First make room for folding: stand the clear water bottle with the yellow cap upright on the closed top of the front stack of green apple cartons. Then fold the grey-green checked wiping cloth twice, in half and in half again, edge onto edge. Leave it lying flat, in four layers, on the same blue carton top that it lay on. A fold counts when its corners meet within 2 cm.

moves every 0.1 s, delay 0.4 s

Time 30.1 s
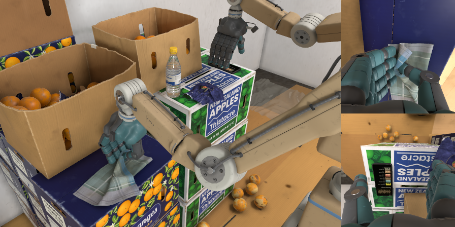C534 R565639575500600500431500428156t500404681i543593684m514593684r486593684l457593684e624591520 L456669440482597512581522446010t500517679i543482683m514482683r486482683l457482683e527621374

L492497507504500506500
L489494511508500512500
L491492513512500518500
L498485503512500518500t500506500i500494500m500494500r500494500l500494500
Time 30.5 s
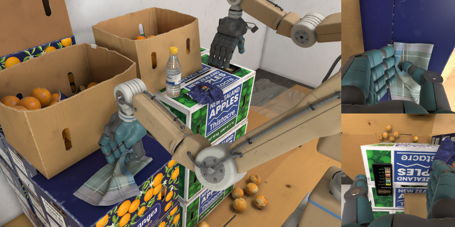C534 R565639575500600500431500428156t500404681i543593684m514593684r486593684l457593684e624591520 L456669441480597514581524446018t500523680i543480684m514480684r486480684l457480684e527621374

L507475489508501511500t500511500i500489500m500489500r500489500l500489500
L513476472506502507500t500512500i500489500m500489500r500489500l500489500
L518490457506503508500t500509500i500492500m500492500r500492500l500492500
L521503447507504509500
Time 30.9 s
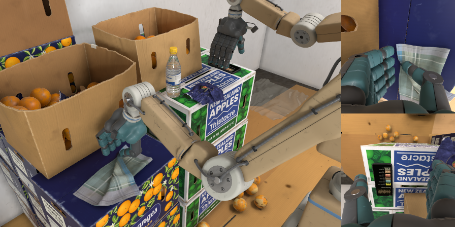C534 R565639575500600500431500428156t500404681i543593684m514593684r486593684l457593684e624591520 L452664445460588526573548451019t500524680i543479684m514479684r486479684l457479684e533627368

L522506444508504509500
L522507445508504509500
L523510446508504510500
L523520454506504508500
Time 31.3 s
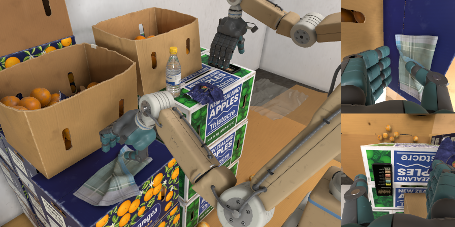C534 R565639575500600499431500428156t500404681i543593684m514593684r486593684l457593684e624591520 L459658430451579536564561453040t500534680i543468684m514468684r486468684l457468684e541630342

L523534465
L517534478
L508519489
hold
